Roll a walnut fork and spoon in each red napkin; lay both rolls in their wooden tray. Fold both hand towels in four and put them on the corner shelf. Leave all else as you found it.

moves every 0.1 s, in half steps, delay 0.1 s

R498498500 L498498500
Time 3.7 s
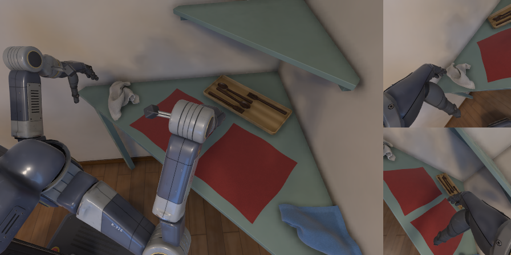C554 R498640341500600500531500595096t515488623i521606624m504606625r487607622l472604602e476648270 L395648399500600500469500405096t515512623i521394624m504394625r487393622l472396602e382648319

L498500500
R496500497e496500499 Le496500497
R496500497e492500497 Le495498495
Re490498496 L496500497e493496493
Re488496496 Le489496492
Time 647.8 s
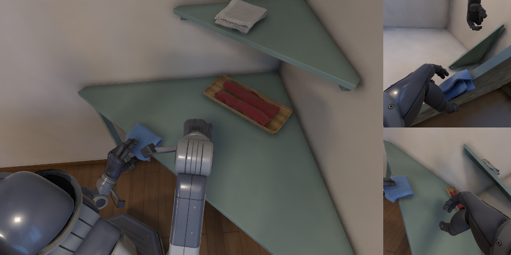C554 R490650339501599517503483598032t515523625i523570625m506570625r490540566l479539559e487648242 L432701366563509578494600494080t515501624i524406625m507406625r490460566l478461559e340675315

L505500507
L505498507e510500500
L505498507e508500503
L504498511e510500500
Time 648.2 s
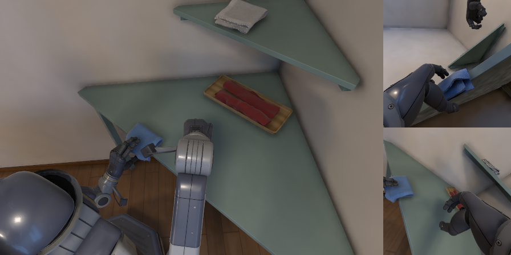C554 R491650339501599517503483598032t515523625i523570625m506570625r490540566l479539559e487648242 L434701368563509578494600494080t515501624i524406625m507406625r490460566l478461559e344674310

L507498509e510500500
L505498509e508500501
L502496502
L498492498
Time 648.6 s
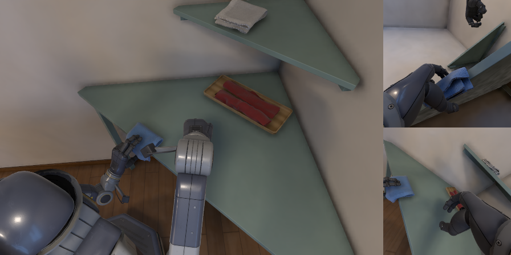C554 R490650339501599517503483598032t515523625i523570625m506570625r490540566l479539559e487648242 L436701370562509578494600494080t515501624i524406625m507406625r490460566l478461559e346675310

L496488497
L494488497
L494488497
L496488497
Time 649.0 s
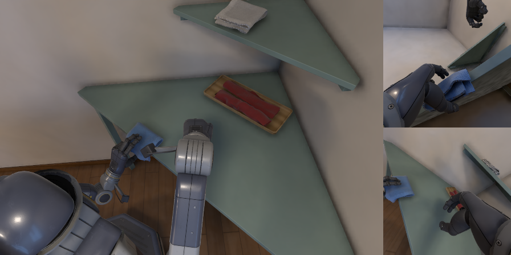C554 R490650339501599517503483598032t515523625i523570625m506570625r490540566l479539559e487648242 L435699370562509578494600494080t515501624i524406625m507406625r490460566l478461559e343675313

L496488497
L494488497
L495488495
L495488495
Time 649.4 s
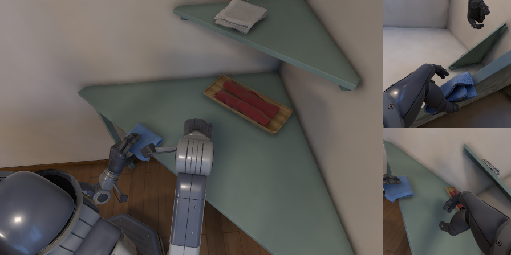C554 R490650339501599517503483598032t515523625i523570625m506570625r490540566l479539559e487648242 L435697370563509578494600494080t515501624i524406625m507406625r490460566l478461559e339675317

L495488495
L495488495
L494488497
L495490495
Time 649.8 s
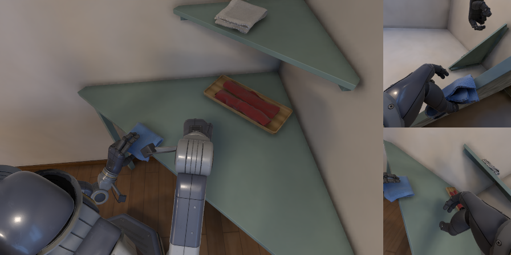C554 R490650339501599517503483598032t515523625i523570625m506570625r490540566l479539559e487648242 L434694369562509578494600494080t515501624i524406625m507406625r490460566l478461559e336674323

L495490495
L495488493
L493490495
L494494497
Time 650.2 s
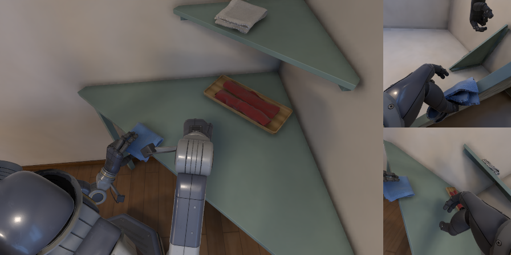C554 R490650339501599517503483598032t515523625i523570625m506570625r490540566l479539559e487648242 L434692368562509578494600494080t515501624i524406625m507406625r490460566l478461559e334674327

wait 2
Lt500499500i500501500m500501500
Lt500495500i500505500m500505500
hold
L496500499t500495500i500505500m500505500
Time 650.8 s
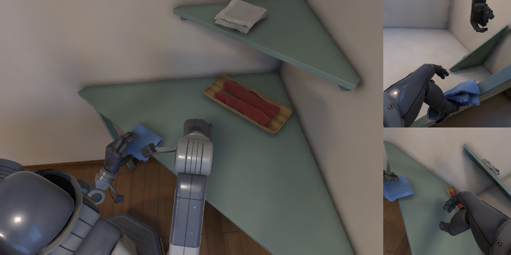C554 R490650339501599517503483598032t515523625i523570625m506570625r490540566l479539559e487648242 L433692367562509578494600494077t515500624i524407625m507408625r490460566l478461559e333674328

Lt500495500i500506500m500505500
L498502498t500495500m500505500
Lt500495500i500505500m500505500
L498500498500502498500t500495500i500505500m500505500
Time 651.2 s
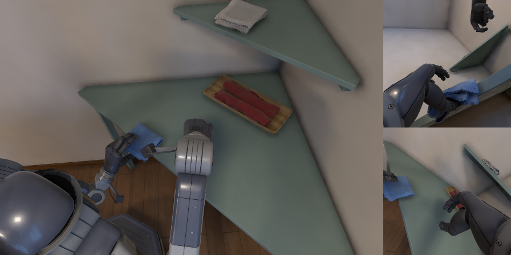C554 R490650339501599517503483598032t515523625i523570625m506570625r490540566l479539559e487648242 L433692367562509578494600494064t515494624i524415625m507414625r490460566l478461559e334674328

Lt500495500i500505500m500505500
L496500499t500495500i500505500m500505500
Lt500496500i500505500m500505500
Lt500496500i500505500m500505500
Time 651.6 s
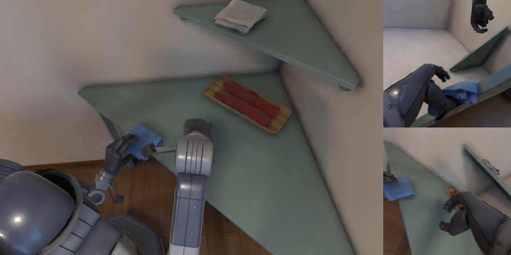C554 R490650339501599517503483598032t515523625i523570625m506570625r490540566l479539559e487648242 L433692367563508577495600494053t515488624i524420625m507420625r490460566l478461559e334674328

Lt500496500i500505500m500505500
L498500500t500496500i500505500m500505500
Lt500496500i500505500m500505500
L496500497498500500500t500496500i500505500m500505500
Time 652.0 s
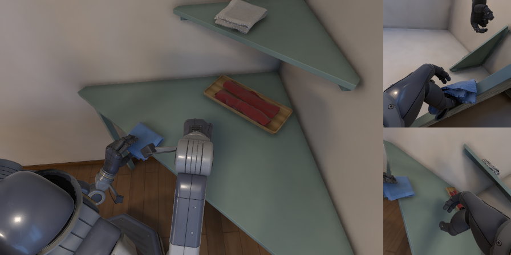C554 R490650339501599517503483598032t515523625i523570625m506570625r490540566l479539559e487648242 L433692367563508577495600494044t515485624i524426625m507425625r490460566l478461559e334674328

L496500497t500496500i500505500m500505500
Lt500496500i500505500m500505500
Lt500495500i500505500m500505500
Lt500495500i500505500m500505500
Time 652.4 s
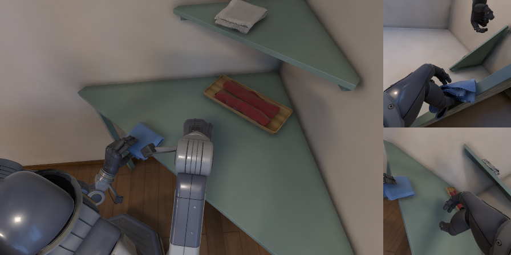C554 R490650339501599517503483598032t515523625i523570625m506570625r490540566l479539559e487648242 L433692367563509577495600493032t515480624i524433625m506432625r490460566l478461559e333674328

Lt500495500i500505500m500505500
Lt500495500i500505500m500505500
Lt500495500i500505500m500506500
Lt500495500i500505500m500505500
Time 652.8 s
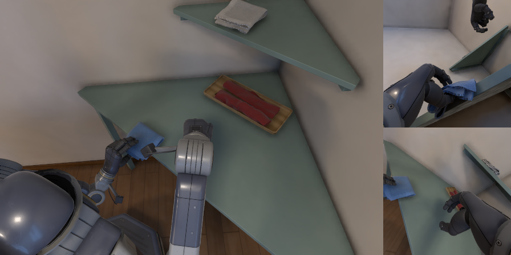C554 R490650339501599517503483598032t515523625i523570625m506570625r490540566l479539559e487648242 L433693367563509577495600493023t515476624i524438625m506437625r490460566l478461559e333674328

Lt500494500i500506500m500506500
Lt500494500i499506500m500506500
Lt500493499i499507499m500506499
Lt500491499i499508499m500507499
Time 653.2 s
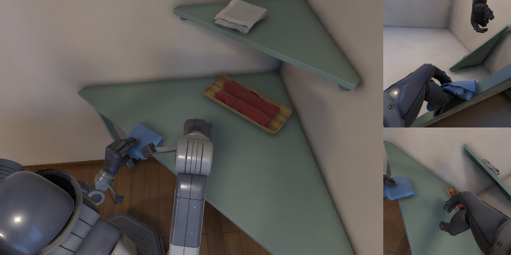C554 R490650339501599517503483598032t515523625i523570625m506570625r490540566l479539559e487648242 L433693367563509577495600493014t515472625i524443626m507443626r490460566l478461559e333674328

Lt501496499i500508499m500508499
Li499508498m499508499
Lt502489498i498506498m499506497
Lt503479495i498507497m498508495r500500498l500500498
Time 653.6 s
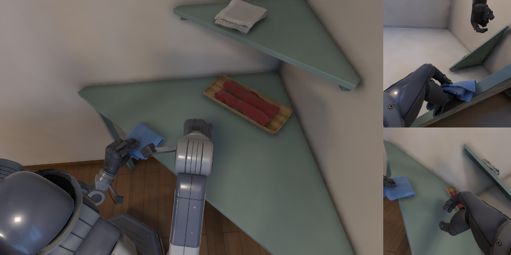C554 R490650339501599517503483598032t515523625i523570625m506570625r490540566l479539559e487648242 L433692367563509577495600493010t513474626i525449626m507448627r490460566l478461559e333674328

Lt504471491i497509496m499510493r500500497l501500497
Lt505471491i497510496m499512493
Lt505471491r500500497l501499497
Lr500500497
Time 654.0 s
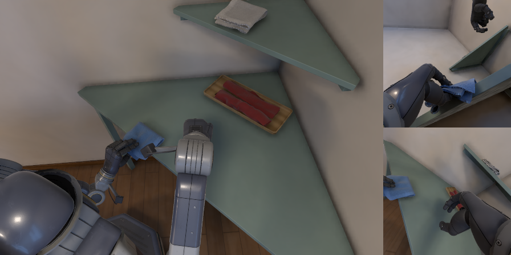C554 R490650339501599517503483598032t515523625i523570625m506570625r490540566l479539559e487648242 L433693367563509577495600493006t512472625i524452625m508449626r490460563l479461557e333674328

Lt505471491i497510496m496512494l500500498
Lr500500497l500500498
L498496500l500500498
L498488500500500502500m500513493r500499497l500499498
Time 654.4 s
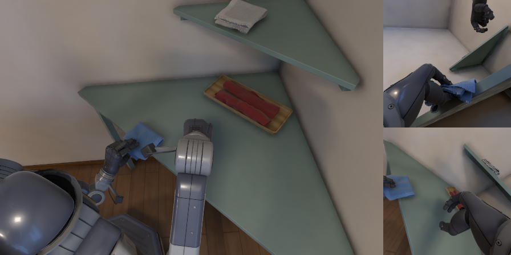C554 R490650339501599517503483598032t515523625i523570625m506570625r490540566l479539559e487648242 L433693367563509577495600493006t512471625i525452625m505448627r490460560l479460554e333674328

L500480500497500504500l500499498
L500476502495500503500
L500474502495500503500t504471490r500499499
L500470500495500503500l500499499
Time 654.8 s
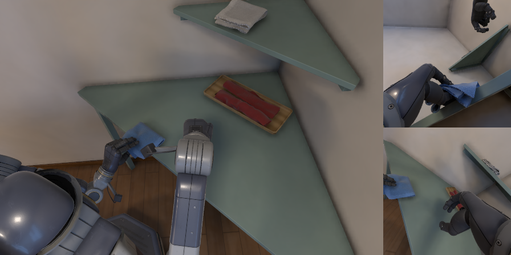C554 R490650339501599517503483598032t515523625i523570625m506570625r490540566l479539559e487648242 L433690367563511577493599491006t513471626i526452625m509449626r490459558l478459552e331673333

L500466502497500504500
L501466504497502504500r499499499
L501464504495500503500
L501458504495498503500r500499499
